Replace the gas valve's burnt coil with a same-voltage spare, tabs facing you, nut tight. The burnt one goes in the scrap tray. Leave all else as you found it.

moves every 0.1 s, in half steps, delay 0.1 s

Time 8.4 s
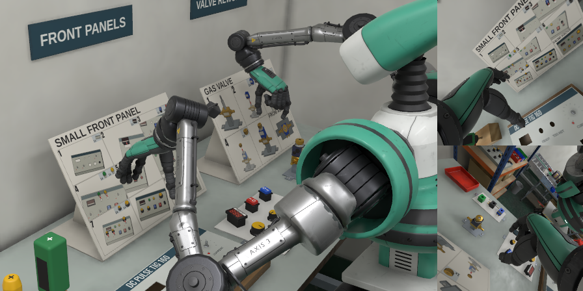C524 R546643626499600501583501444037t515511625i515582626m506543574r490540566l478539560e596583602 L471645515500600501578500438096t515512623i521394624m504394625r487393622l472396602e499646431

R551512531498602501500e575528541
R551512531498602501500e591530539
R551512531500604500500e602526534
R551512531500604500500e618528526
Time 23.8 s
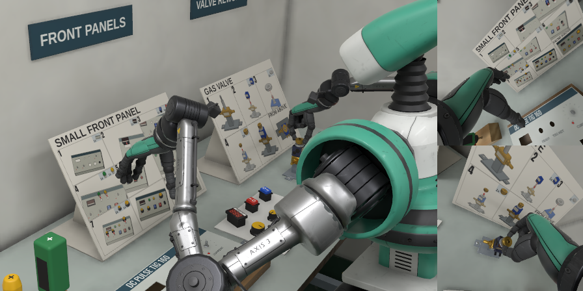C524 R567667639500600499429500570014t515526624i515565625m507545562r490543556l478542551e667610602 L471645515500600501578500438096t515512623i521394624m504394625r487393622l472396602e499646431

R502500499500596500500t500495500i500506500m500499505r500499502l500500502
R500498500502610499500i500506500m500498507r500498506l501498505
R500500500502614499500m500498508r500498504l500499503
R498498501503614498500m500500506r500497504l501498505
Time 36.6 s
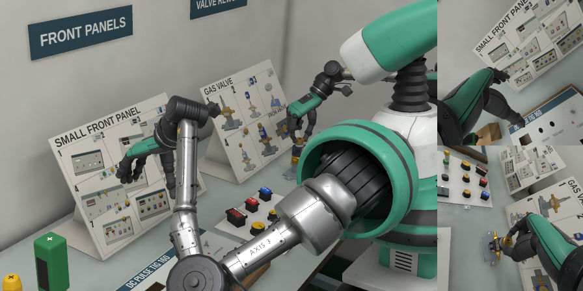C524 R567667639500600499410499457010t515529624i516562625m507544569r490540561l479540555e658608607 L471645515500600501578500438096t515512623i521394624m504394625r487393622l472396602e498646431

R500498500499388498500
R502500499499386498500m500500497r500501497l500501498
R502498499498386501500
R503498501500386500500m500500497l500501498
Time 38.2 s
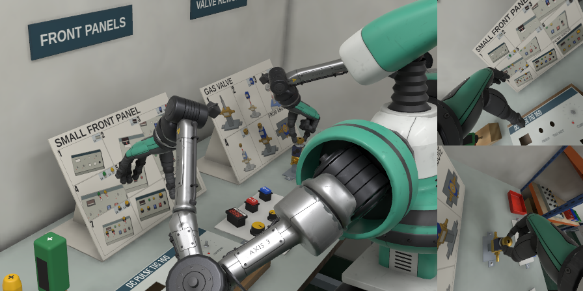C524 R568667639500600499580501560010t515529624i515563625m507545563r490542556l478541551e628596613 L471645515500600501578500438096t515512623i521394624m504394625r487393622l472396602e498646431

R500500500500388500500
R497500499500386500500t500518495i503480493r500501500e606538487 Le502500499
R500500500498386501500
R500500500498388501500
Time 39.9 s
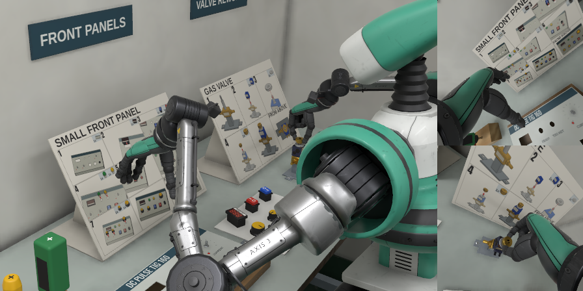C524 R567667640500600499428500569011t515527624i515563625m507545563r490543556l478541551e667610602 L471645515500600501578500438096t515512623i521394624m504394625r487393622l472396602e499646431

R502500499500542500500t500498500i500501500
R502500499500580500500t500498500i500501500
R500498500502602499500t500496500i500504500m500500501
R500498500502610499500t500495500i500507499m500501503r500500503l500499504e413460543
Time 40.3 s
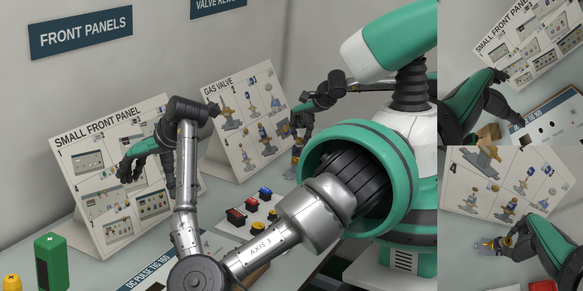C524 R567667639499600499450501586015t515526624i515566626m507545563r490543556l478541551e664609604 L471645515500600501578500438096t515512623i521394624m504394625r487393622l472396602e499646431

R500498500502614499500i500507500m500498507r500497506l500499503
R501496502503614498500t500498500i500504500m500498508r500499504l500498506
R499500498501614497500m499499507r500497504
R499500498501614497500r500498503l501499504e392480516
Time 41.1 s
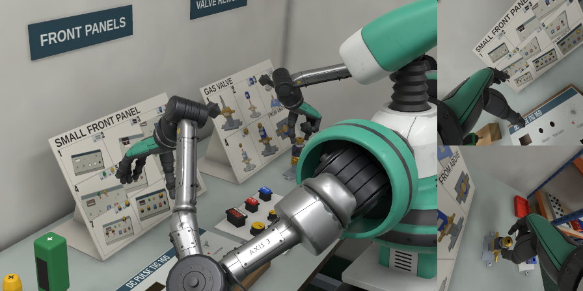C524 R568667639499600500588501547022t515521624i515573625m506543573r490539564l479539559e626600614 L471645515500600501578500438096t515512623i521394624m504394625r487393622l472396602e499646431

R500498500501614497500r500501501e449502494
R502500499500614500500e463502496
R500498500501612502500
R500498500500612500500
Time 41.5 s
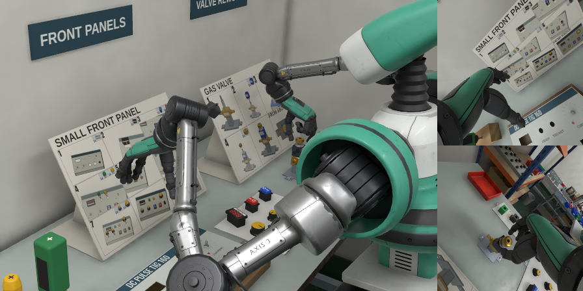C524 R567667639500600500591500458022t515521624i515573625m506543574r490540566l479539560e615601613 L471645515500600501578500438096t515512623i521394624m504394625r487393622l472396602e499646431

R500500500500612500500
R500500500500612500500
R501500502503612501500e559506505
R501500502503614501500
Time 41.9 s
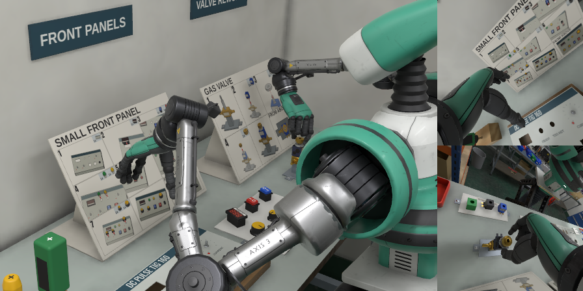C524 R567667639501600499532499405022t515521624i515573625m506543574r490540566l479539560e621604614 L471645515500600501578500438096t515512623i521394624m504394625r487393622l472396602e499646431

R502500499501614502500
R502498499501614502500
R501498502501614502500
R501498502502614503500
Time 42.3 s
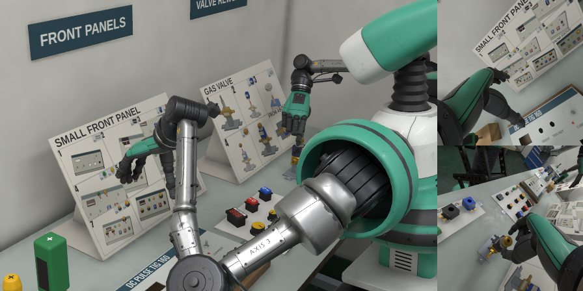C524 R567667639502600499453500412022t515521624i515573625m506543574r490540566l479539560e641605613 L471645515500600501578500438096t515512623i521394624m504394625r487393622l472396602e499646431

R502500499502612503500
R502498499504610502500
R499496498502576503500
R497496499502534503500
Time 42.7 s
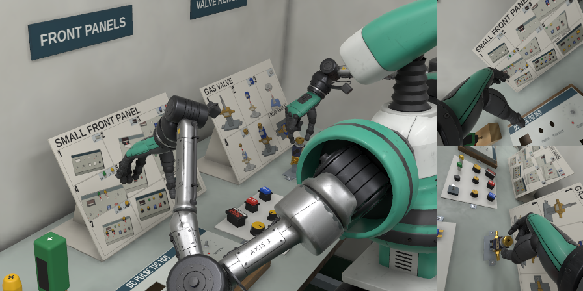C524 R567667639501600498404501471022t515521624i515573625m506543574r490540566l479539560e659608606 L471645515500600501578500438096t515512623i521394624m504394625r487393622l472396602e499646431

R497498499
hold
Rt500501500i500499500
R502500499t500507500i500493500
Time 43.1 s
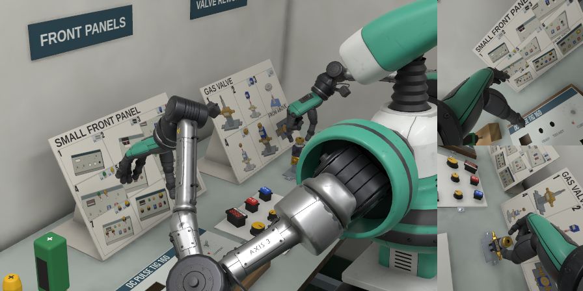C524 R567667639500600499403500478022t515521624i515573625m506543574r490540566l479539560e660608606 L471645515500600501578500438096t515512623i521394624m504394625r487393622l472396602e499646431

R502500499500498500500t500505500i500494500
Rt500506499i500494499m500500499l500500499
R500500500500500500500t500501500i500498500m500500501l501500500
Rt500503500i500496500
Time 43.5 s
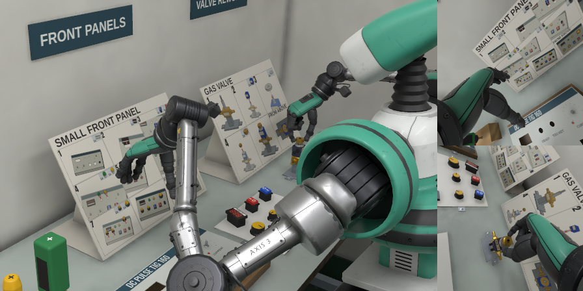C524 R567667639500600499403500477014t515526624i515567625m506543574r490540566l479539559e660608606 L471645515500600501578500438096t515512623i521394624m504394625r487393622l472396602e499646431

Rt500498500m500500501
Rt500501500i500498500
Rt501509498i501492498m500500498r500500498l500501498
Rt502517496i502485495m500500497r500500497l500500497
R500500500500496500500t502519494i503482493m500500497
R500500500500464500500t502520494i503481493m500500497r500500497l500500497
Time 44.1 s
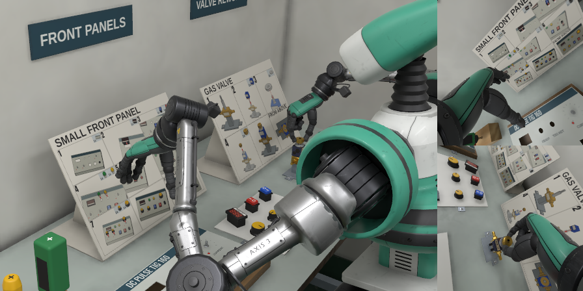C524 R567667639500600499403500476009t515529624i516563625m506543572r490540563l479539557e660608606 L471645515500600501578500438096t515512623i521394624m504394625r487393622l472396602e499646431

R500498500500422500500m500500497r500500497
R500498500498394501500m500500497l501501498e409480534
R499498498498386501500t501518494m500500497r500500497l501501498
R500496500500386500500
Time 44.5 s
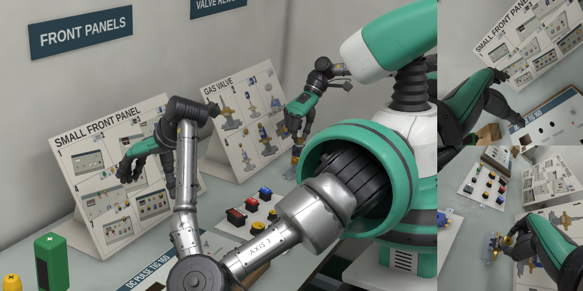C524 R567667639500600499438499422009t516530624i516563625m506544568r491540560l479540554e644605612 L471645515500600501578500438096t515512623i521394624m504394625r487393622l472396602e499646431

R502498499500386500500m500500497r500501497l500500498
R502498499499386498500
R500498500499386498500m500500497r499501498l500501498e402492500
R500496500499386498500
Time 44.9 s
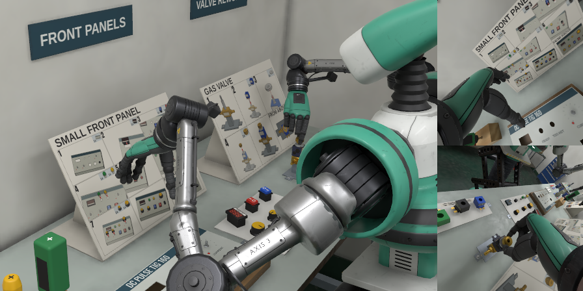C524 R567667639499600499504499400009t515530624i516563625m506544566r491541557l479540552e628605614 L471645515500600501578500438096t515512623i521394624m504394625r487393622l472396602e499646431

R502496499502386499500
R502496499502386499500m500501499r500501499l499501499
R503496501502386499500
R501496502502386499500
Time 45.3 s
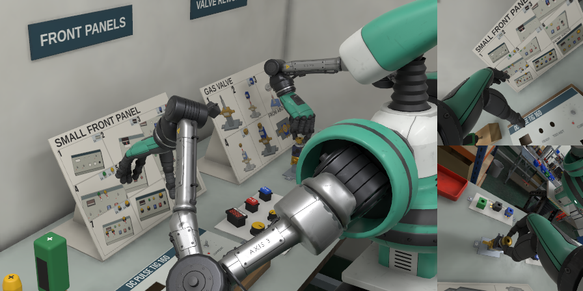C524 R567667639499600499576500434009t515530624i516564625m506544564r490542556l478542551e616603613 L471645515500600501578500438096t515512623i521394624m504394625r487393622l472396602e499646431

R501496502502386499500e513470498
R501496502500388500500
R501496502500388500500
R501496502500388500500
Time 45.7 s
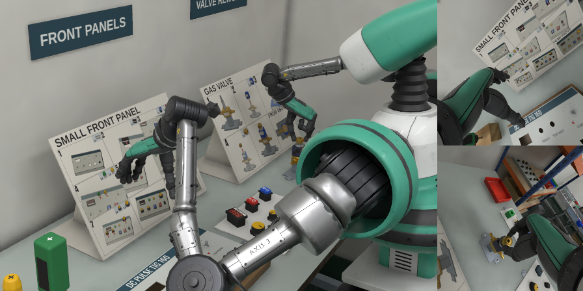C524 R567667639500600499600500510009t515530624i516564625m506544563r490542556l478542551e618598613 L471645515501600501578500438096t515512623i521394624m504394625r487393622l472396602e499646431

R501494502500386500500
R501494502500388500500
R501496502500388500500
R500496500498388501500
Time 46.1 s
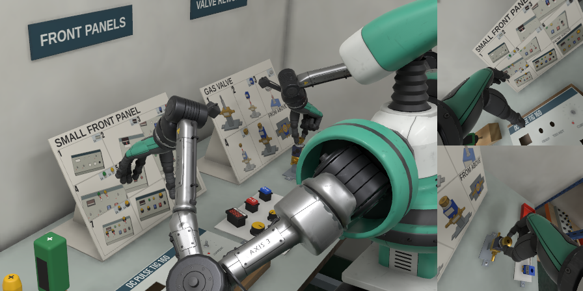C524 R568667639500600499553501585010t515529624i516563625m506544563r490542556l478542551e636597613 L471645515501600501578500438096t515512623i521394624m504394625r487393622l472396602e499646431

R500496500499386503500
R498496501499386503500e614550467
R500498500499388503500
R500500500498392501500
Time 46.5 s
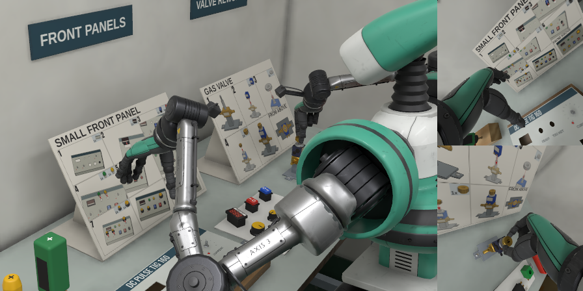C524 R567666639500600499484501599010t515529624i516563625m506544563r490542556l478542551e653603609 L471645515501600501578500438096t515512623i521394624m504394625r487393622l472396602e499646431

R501498502499394503500
R501496502499422503500
R501492502499464503500t503519494i502482494m500501499r500501500l501500500
R500486500
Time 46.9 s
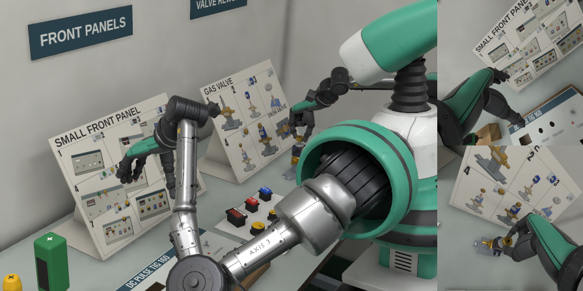C524 R567665640500600500429500570010t514529624i516563625m506545563r490542556l478542551e667610602 L471645515500600501578500438096t515512623i521394624m504394625r487393622l472396602e498646431

R500482500
R500484500
hold
R501498502500500500500
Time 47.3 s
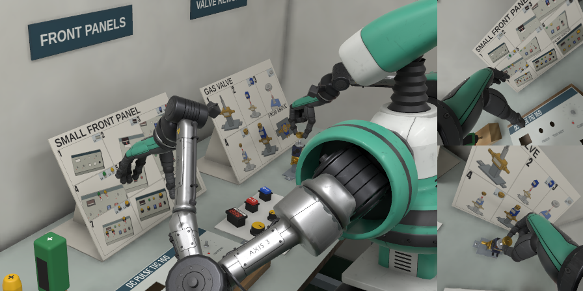C524 R567663639500600499428500570010t515529624i515563625m507545562r490543556l478542551e668611602 L471645515500600501578500438096t515512623i521394624m504394625r487393622l472396602e498646431

hold
hold
R500498486500498500500
R497494463500496500500
R493500437500492500500
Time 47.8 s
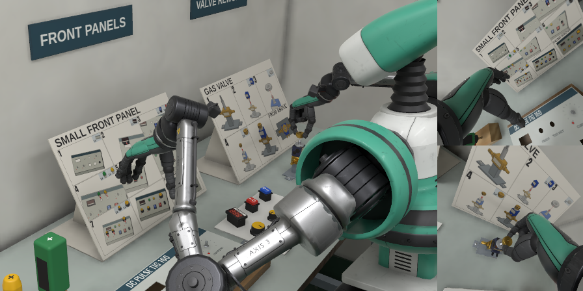C524 R567663639500600499428500569010t515529624i515563625m507545562r490543556l478542551e668611601 L471645515500600501578500438096t515512623i521394624m504394625r487393622l472396602e498646431

R490512412500488500500
R491542409500486500500
R491574421500486500500
R494596439498486501500
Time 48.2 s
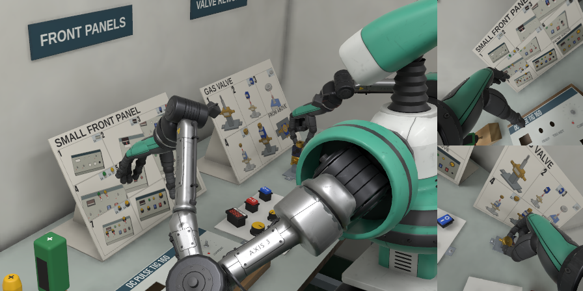C524 R565666623500600500423500564010t515529624i515563625m507545562r490543556l478542551e670612600 L471645515500600501578500438096t515512623i521394624m504394625r487393622l472396602e498646431

R497598453498486501500
R498586470498488501500
R499568481500492500500
R500548490500496500500
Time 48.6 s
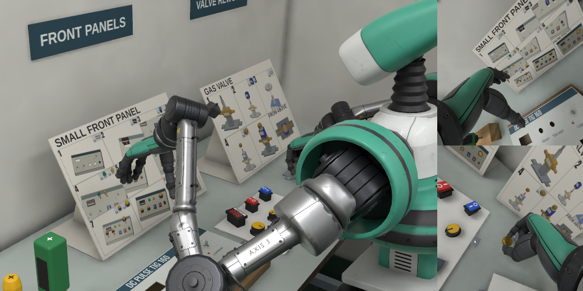C524 R564685613500600499417500556010t515529624i515563625m507545562r490543556l478542551e667612602 L471645515500600501578500438096t515512623i521394624m504394625r487393622l472396602e498646431

R501532494
R500518500
hold
hold
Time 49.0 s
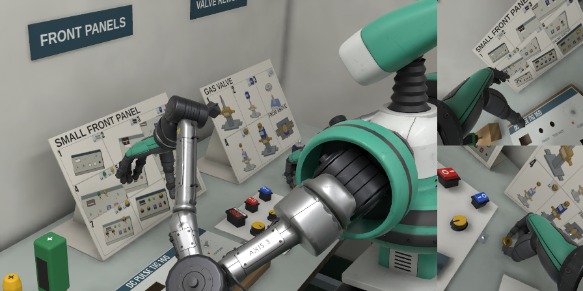C524 R564693612500600499416500555010t515529624i515563625m507545562r490543556l478542551e664612604 L471645515500600501578500438096t515512623i521394624m504394625r487393622l472396602e498646431

hold
Rt501518494i503483494
Rt500509498i501492498
R500500500500498500500t500499500i500501500
hold
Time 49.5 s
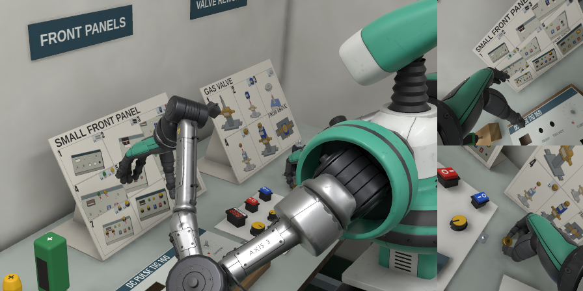C524 R564693612500600499416500555010t515529624i515563625m507545562r490543556l478542551e664612604 L471645515500600501578500438096t515512623i521394624m504394625r487393622l472396602e498646431

R501500502500500500500t500499500i500502500
R500494500t500499500i500502500
R500486500t500497500i500503500
R500478500t500491500i500509500m500499505r500498503l500499501
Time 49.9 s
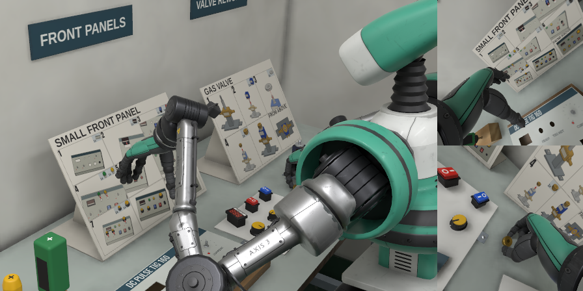C524 R564693612500600499416500554014t515527624i515566625m506545562r490543556l478542551e664612604 L471645515500600501578500438096t515512623i521394624m504394625r487393622l472396602e498646431

R499472503t500487500i500514500m500498507r500498506l501498505
R500456514t500490500m500499508r500500505l500498504
R503438529m500500506r500499503l501498506
R504418541m500500505r500500502l500499504
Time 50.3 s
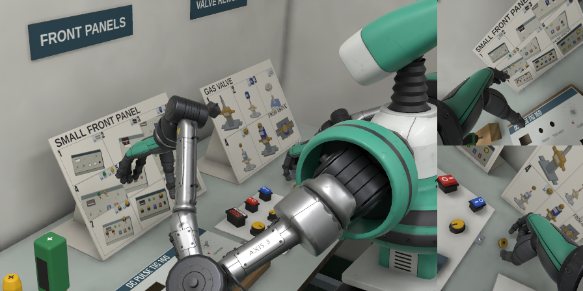C524 R564687613499600499416500554031t515515624i515578625m506544569r490541561l479540554e667612602 L471645515500600501578500438096t515512623i521394624m504394625r487393622l472396602e498646431

R505410550501500502500r500500502l500500504
R507416563r500500502l500500502
R508434575501500502500r500500502
R508464578r500500502
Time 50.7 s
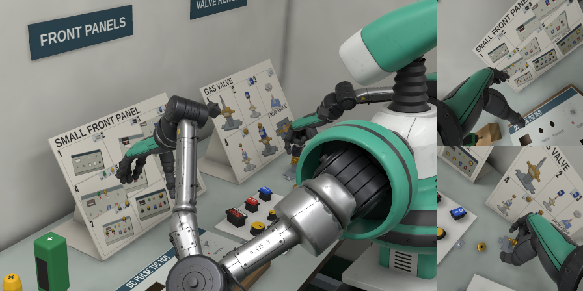C524 R565669623498600500416499554033t515513624i515580625m506544574r490541563l478539559e671612599 L471645515500600501578500438096t515512623i521394624m504394625r487393622l472396602e498646431

R507490570r500500502
R506504554r500499501
R505504535501500502500r500499501
R503502518
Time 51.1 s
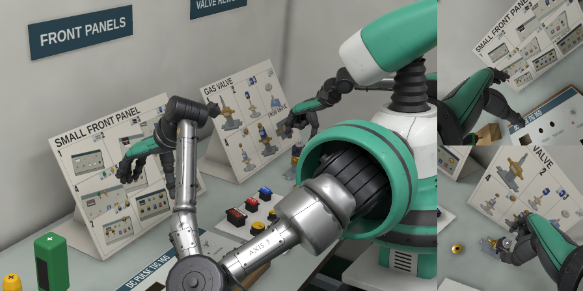C524 R567665637498600500416499554033t515513624i515580625m506544574r490541566l479539559e670611600 L471645515500600501578500438096t515512623i521394624m504394625r487393622l472396602e498646431

hold
hold
hold
R500512500t500506500i500494500
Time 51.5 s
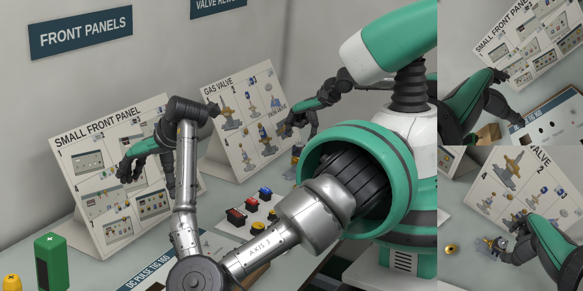C524 R567666640497600500416498554033t515513624i515580625m506544574r490540566l479539559e669611600 L471645515500600501578500438096t515512623i521394624m504394625r487393622l472396602e498646431

R499522498t500511500i500489500
R501526497500502500500t500512500i500488500
R502520499t500510500i500488500
R500512500t500509500i500496500
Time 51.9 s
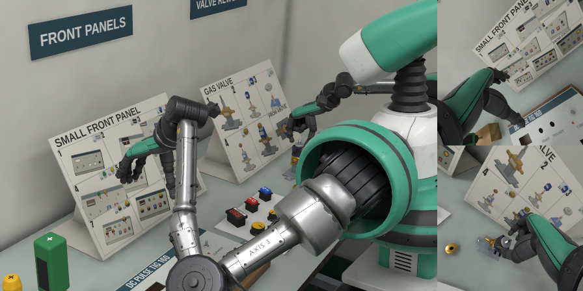C524 R567670639497600500416498555017t515524624i515569625m507544574r490540566l479539559e669611601 L471645515500600501578500438096t515512623i521394624m504394625r487393622l472396602e498646431

Rt500503500i500495500
Ri500496499
Rt501506498i501490498m500500498r500501498l500500498
Rt501512496i502486496m500500497r500500497l501500497
Rt501513496m500500497
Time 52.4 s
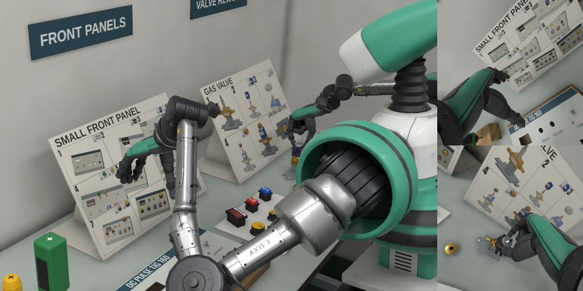C524 R567671639497600500416498555013t515526624i515565625m507544573r490541565l478539558e669611601 L471645515500600501578500438096t515512623i521394624m504394625r487393622l472396602e498646431

Rt501515496i502486496m500500497r500500497l501501497
Rm500500497r500500497
Rm500500497l500500498
Rm500500497r500500497l500500498
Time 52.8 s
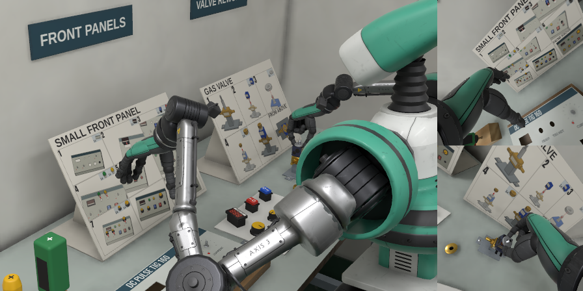C524 R567671639497600500416497555012t515527624i515565625m507544569r491540562l479540555e669611601 L471645515500600501578500438096t515512623i521394624m504394625r487393622l472396602e498646431

hold
Rm500500497r500500497l500501498
R500494500
R500490500m500500497r499501498l500501498
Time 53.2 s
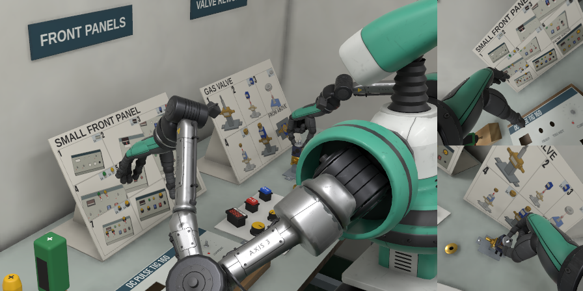C524 R567671639497600500416497555012t515527624i515565625m507544566r491540559l479540553e669611601 L471645515500600501578500438096t515512623i521394624m504394625r487393622l472396602e498646431

R500482500
R500476500
R500472500t502514497i502486496m500501499r500501499l500501499
R500474500
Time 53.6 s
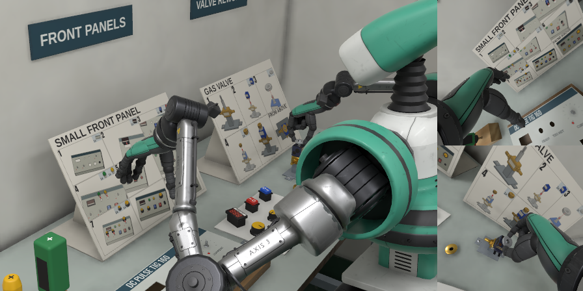C524 R567667639497600500416497555012t515527624i515564625m507544563r490541557l478541551e669611600 L471645515500600501578500438096t515512623i521394624m504394625r487393622l472396602e498646431

R500482500
Rr500502499
hold
hold
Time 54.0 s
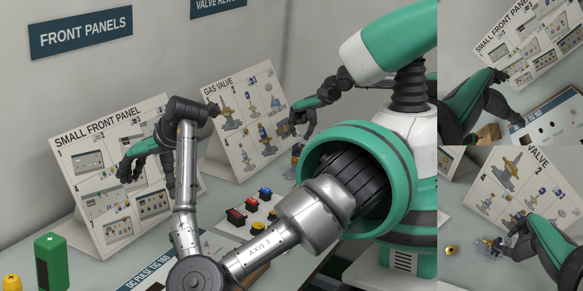C524 R567664639497600500416498555012t515527624i515564625m507545563r490543556l478542550e670611600 L471645515500600501578500438096t515512623i521394624m504394625r487393622l472396602e498646431

hold
hold
R498498501
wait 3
R498496480
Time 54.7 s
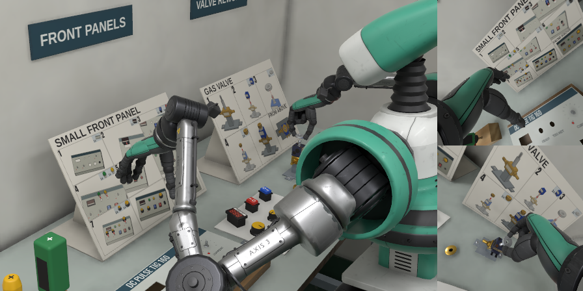C524 R567664640497600500416498555012t515527624i515564625m507545563r490543555l478542550e669611600 L471645515500600501578500438096t515512623i521394624m504394625r487393622l472396602e498646431

R495496455
R492500425
R489510408
R490536405
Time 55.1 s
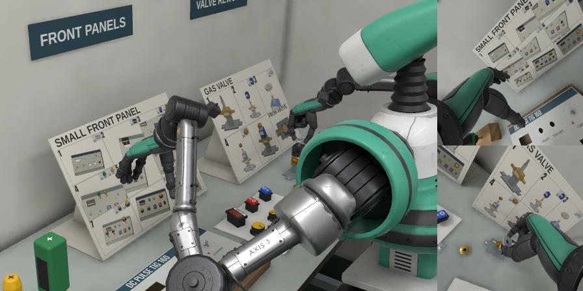C524 R566664629497600501416497555012t515527624i515564625m507545563r490543555l478542550e671611599 L471645515500600501578500438096t515512623i521394624m504394625r487393622l472396602e498646431

R492560415
R494572439
R497570463
R499556481
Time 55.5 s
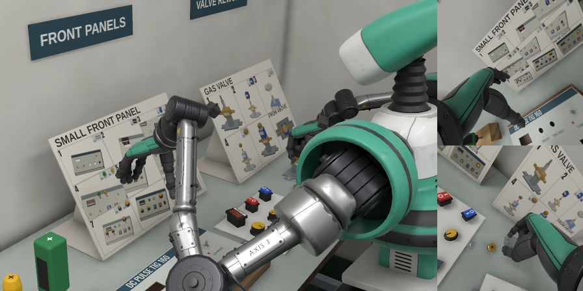C524 R564678613497600500416498555012t515527624i515564625m507545563r490543555l478542550e669612600 L471645515500600501578500438096t515512623i521394624m504394625r487393622l472396602e498646431

R500538490
R499518496
hold
hold
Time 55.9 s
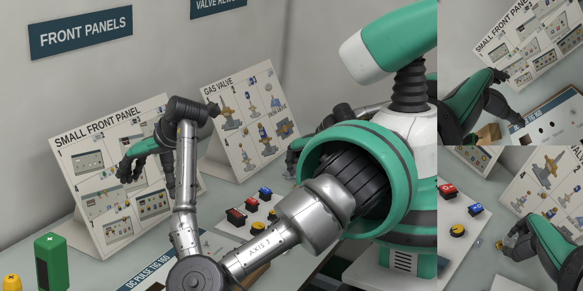C524 R564683612497600500416498555012t515527624i515564625m507545563r490543555l478542550e668612601 L471645515500600501578500438096t515512623i521394624m504394625r487393622l472396602e498646431

hold
R502510499
R502520499
R502526499
R500524500
R499522498
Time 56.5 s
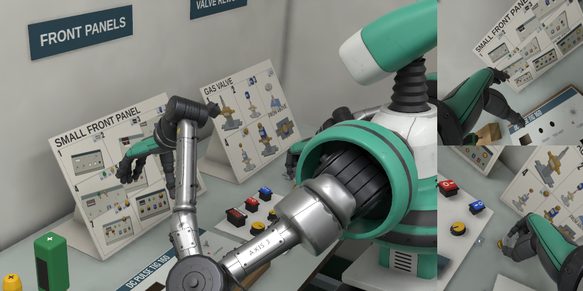C524 R564687612498600500416498555012t515527624i515564625m507545563r490543555l478542550e667612602 L471645515500600501578500438096t515512623i521394624m504394625r487393622l472396602e498646431

R499520498
hold
hold
R502500499
